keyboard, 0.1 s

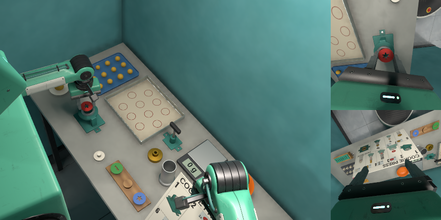R 190 884 332, 0 100 0, -49 0 87, 110. L -199 1159 864, 0 100 -1, -93 0 -36, 44. Base. Camera 1281, 8 80 59, 100 -9 0

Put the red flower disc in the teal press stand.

L> a2 w2 x10
